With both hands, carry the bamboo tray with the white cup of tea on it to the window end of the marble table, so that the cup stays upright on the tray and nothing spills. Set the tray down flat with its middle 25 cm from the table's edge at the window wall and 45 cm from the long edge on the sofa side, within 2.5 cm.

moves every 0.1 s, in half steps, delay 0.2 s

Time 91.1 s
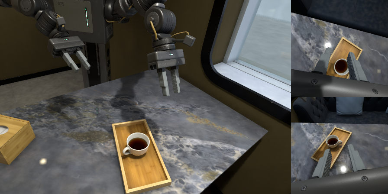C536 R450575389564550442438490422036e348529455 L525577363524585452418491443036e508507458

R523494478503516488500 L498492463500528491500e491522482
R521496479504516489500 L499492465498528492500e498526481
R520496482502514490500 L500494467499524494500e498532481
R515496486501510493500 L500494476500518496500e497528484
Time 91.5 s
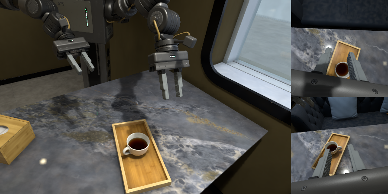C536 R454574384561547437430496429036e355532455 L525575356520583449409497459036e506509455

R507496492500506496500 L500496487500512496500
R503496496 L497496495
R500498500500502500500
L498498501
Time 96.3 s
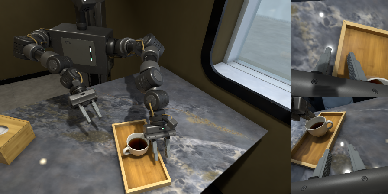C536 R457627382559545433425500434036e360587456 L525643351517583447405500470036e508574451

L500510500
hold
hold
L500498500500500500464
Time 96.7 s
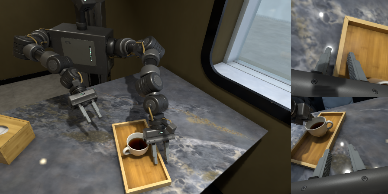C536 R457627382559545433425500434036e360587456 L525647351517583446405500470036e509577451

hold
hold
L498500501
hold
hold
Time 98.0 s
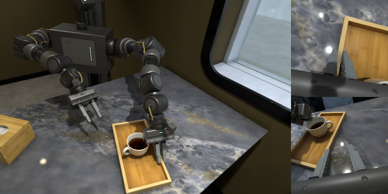C536 R457627382559545433425500434036e360587456 L525646351517582446405499469010e509577451

L489504536502474499500
L490504538504472498500
L487504537504470500500
L487504537503470501500
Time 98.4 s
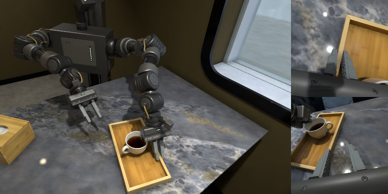C536 R457627382559545433425500434036e360588456 L523647356523582448409499459011e511574453

R500502500 L484504536503470501500
L486504536502472499500
L487504533502474499500
L490504525503482501500
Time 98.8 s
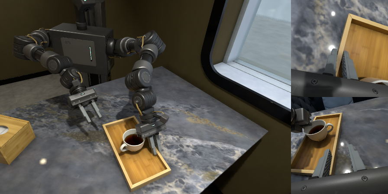C536 R457627382559545433425500434036e360588456 L521647362531582453417499444012e509571453

L493504517503488501500
hold
L500504504502494499500
hold
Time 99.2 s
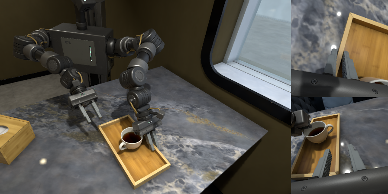C536 R457628382559545433425500434036e360588456 L519647367536582456423499436013e508569453

hold
R500500500
R504504503500502500500 L500504500502498499500
R511514508500508500500 L500502500502504499500
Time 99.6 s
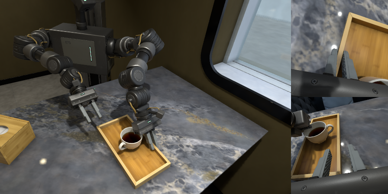C536 R457628382559545433425500434036e360588456 L519647367536583457424499435012e508569453

R517526512500512500500 L497502499503508501500
R521534512500512500500 L497500499501512502500
R520542504500510500500 L497500499500510500500
R515552490
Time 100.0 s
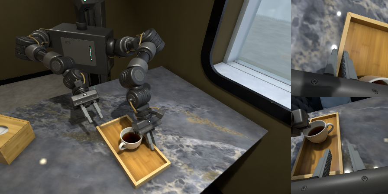C536 R459630383556545430422500437036e363589456 L518647367535583456422500438011e509569454

R513556485
R512552483
R509540487e512548501
R507528492e506544499
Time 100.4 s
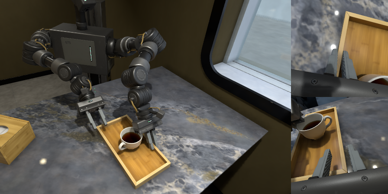C536 R462639382553545428419500441036e369595457 L518647367533583454420499440010e510569455

R502516495e499536498 Le504506498
hold
hold
hold
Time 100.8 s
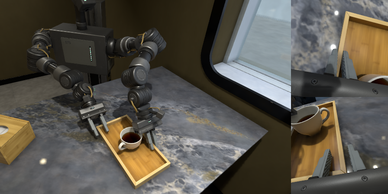C536 R464645380553545428419500441036e371603457 L518647367533583454419499441010e510569455

R500500500500500500464
hold
hold
hold
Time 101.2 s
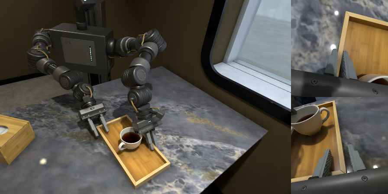C536 R463645380553545428419500441036e370604457 L518647367533583454419499441010e511569455

hold
R502500504
hold
hold
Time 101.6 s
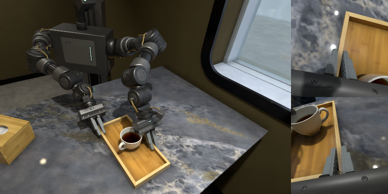C536 R463646380553545428419500441010e370604457 L518647367533583454419499441010e511569455

hold
hold
R501494502 L500494500
R501486502 L500486500
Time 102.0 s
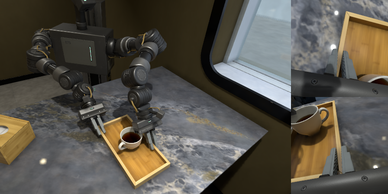C536 R463646380553545428419500441010e370604457 L518647367533583454419499441010e511569455

R501470502 L500468500
R500456500 L498452501
R498448501 L496444502
R498448501 L496448502
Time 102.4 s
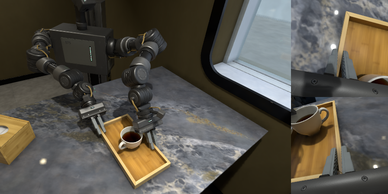C536 R464644380552546428419500441010e370603457 L518645367532583455419499441010e511568455

R501462502 L498460501
R501474502 L500474500
R501488502 L498486501
hold
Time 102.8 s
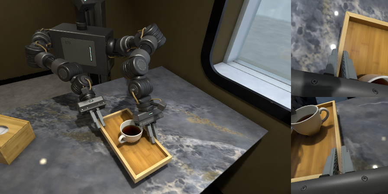C536 R463635380553546428419500441010e370597458 L518636367532583454419499441010e509564457

hold
hold
R500496504 L499496507500498500500
R500498509498498501500 L500496513
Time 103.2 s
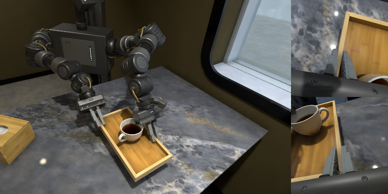C536 R463633380553546428419500441010e370596458 L518635367533583454419500441010e509563457

R500498522498494501500 L501496535500494500500
R499498536499488498500 L503496558500488500500
R502496555500482500500 L505494589502482499500
R503496567500478500500 L508494609502478499500e548482550
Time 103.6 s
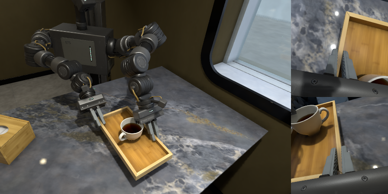C536 R464634381553546429420500440010e369596457 L519635369533583455420499440010e510562459

R508496578498476501500 L513494625502476499500e554484558
R514498580497476499500 L517496627500476500500e551482560
R520498579498476501500 L520496626503476501500e532466562
R524498577498474501500 L521498627503476501500e518452565
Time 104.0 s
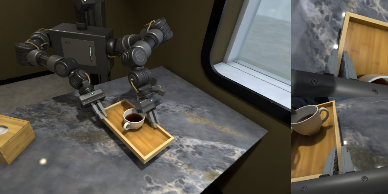C536 R464633393563546437429501430010e360595455 L520634389539582460429500430010e519559468

R528498577498474501500 L526498627503476501500e510448566
R533500577498474501500 L527498627502476499500e511456565
R539504577500476500500 L532502622502476499500e513464565
R543508575500476500500 L534506621502476499500e515472564
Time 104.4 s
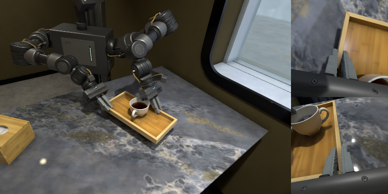C536 R469633408572546447441500419010e356594454 L525634412545583466441499419010e525551481

R546512573497476499500 L536510618503476501500e511472564
R550514572497476499500 L538514617503476501500e512478563
R553518570497478499500 L541518613502478499500e518488560
R553520565498480501500 L541520604502480499500e513488556
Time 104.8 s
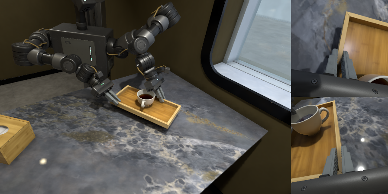C536 R477635423579546460454501411010e359595454 L531636435550583473454499411010e528546493

R546522555498482501500 L537522587502482499500e510494544
R538524542499486498500 L529522566502486499500e512502530
R524524526497492499500 L517522541502490499500e514510511
R511522515 L510522522e512512497
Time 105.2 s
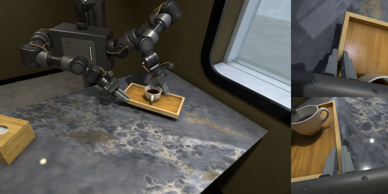C536 R487639435584546471467500406010e366598456 L539640455552583480466499406010e531544505

R503518505498498501500 L503520510e506510488
R499516503 L500516504
R497512499 L498510501
R498508501 L500506500
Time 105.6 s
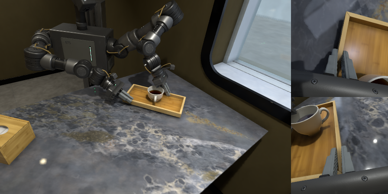C536 R490644439585546474470500405010e369601457 L542645461553583483470499405010e534546505

hold
R498500501 L499500503
hold
hold
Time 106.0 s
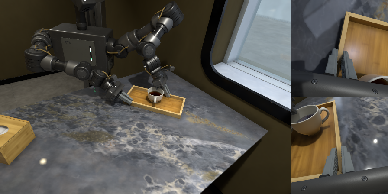C536 R490646439585545473470500404010e369603456 L542647461554583483470499405010e534547504

hold
R498500501500500500526
hold
hold
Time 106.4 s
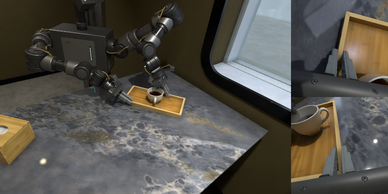C536 R490646439585545474470500404010e369603456 L542647461553583483470499405010e534547504

hold
hold
hold
R500498500
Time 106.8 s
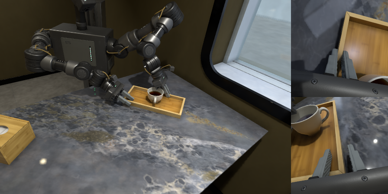C536 R490646439585545474470500404036e369603456 L542647461553583483470499405010e534547504

R496488500
R490474503
R480452505 L500502500
R475434508 L500506500
R471424509 L501506502
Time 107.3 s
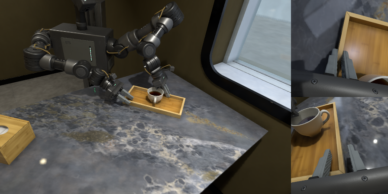C536 R489643439585545474470500404036e368602456 L542647461553583483470499405010e534547504

R473430508 L504508505502498499500
R481448507 L514508511503494501500e501500502
R488464503 L524508517503490501500e499496507
R497482504 L534506524503486501500e494490512
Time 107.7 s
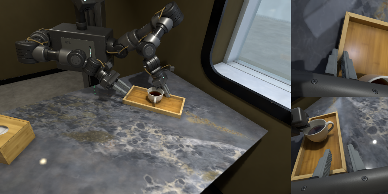C536 R483629441585545473470500405036e362592456 L542647461554583483470499405010e535548504

L539506526502484499500e497494512
R502500499 L541506529504484498500e504502513
L542506527504484498500e509508514
L540506528502484499500e509508514
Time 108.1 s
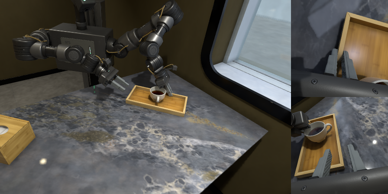C536 R482626441585545474471500404036e361589456 L547647464554583486477499403011e535546507

L540506528502482499500
L536506525502484499500
L534506524502484499500
L534506524502486499500
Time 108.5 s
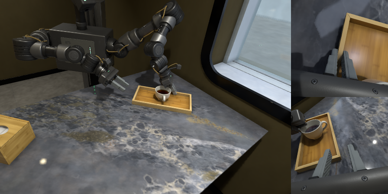C536 R482625441585545474471500404036e361589456 L553647469555583491486499401010e537547512

R503500501 L530506521502486499500
L523506516
L516506510502492499500
hold
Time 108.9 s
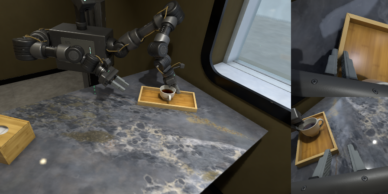C536 R482626441585545474470500404036e361589456 L558647473555583495493499400010e538548515

hold
hold
hold
hold
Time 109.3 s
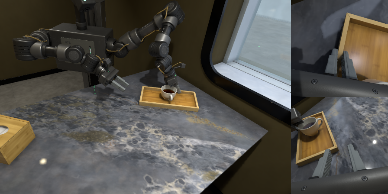C536 R482625441585545474470500404036e361589456 L559647473556583496494499400010e539548516

R502502499
hold
hold
L500500500500500500500
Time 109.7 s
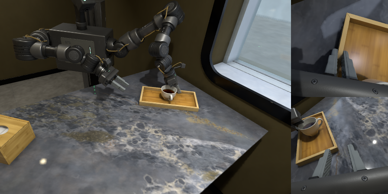C536 R482626441585545474470500404036e361589456 L559647473556583496494499400010e538548516

hold
hold
hold
L498498501
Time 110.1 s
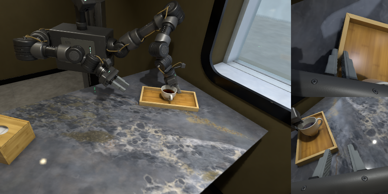C536 R483626441585545474471500404036e361589456 L559647473556583496494499400010e538548516

hold
hold
hold
L500500500500500500510
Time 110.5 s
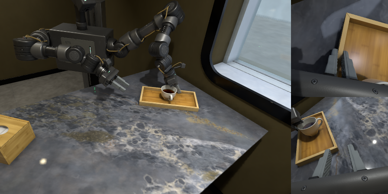C536 R483626441585545474470500404036e361589456 L559647473556583496494499400010e538548516

hold
hold
hold
L501498502
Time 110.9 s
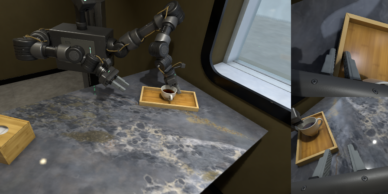C536 R483626441585545474470500404036e361589456 L559647473555583495494499400020e539548517

L503492505502498499500
L505480506
L504456505502498499500
L501436502
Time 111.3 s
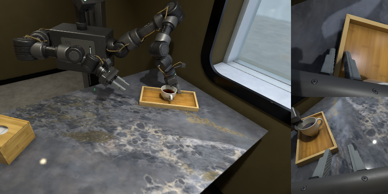C536 R483626441585545474470500404036e361589456 L560646474556583496495499400020e538548517

L498426501
L498430501
L500446500
L500466500
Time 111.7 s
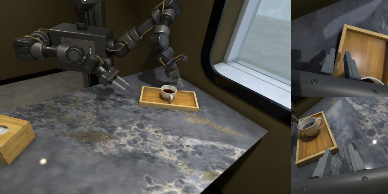C536 R483626441585545474470500404036e361589456 L560634474556583497495500400020e534542522

L500484500
L500494500
hold
hold
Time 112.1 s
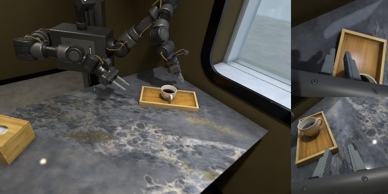C536 R483626441585545474470500404036e361589456 L560628474556583497495500400020e530538526

hold
hold
hold
hold
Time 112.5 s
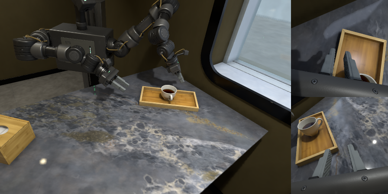C536 R483626441585545474470500404036e361589456 L560628474556583497495500400020e530538526

hold
hold
hold
hold
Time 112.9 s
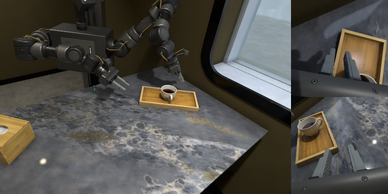C536 R483626441585545474470500404036e361589456 L560628474556583497495500400020e530538526

hold
hold
hold
hold
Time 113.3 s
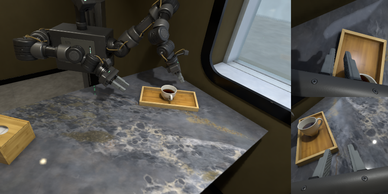C536 R483626441585545474470500404036e361589456 L560628474556583497495500400020e530538526

hold
hold
hold
hold
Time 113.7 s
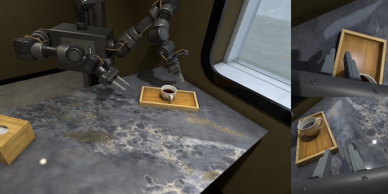C536 R483626441585545474470500404036e361589456 L560628474556583497495500400020e530538526

done
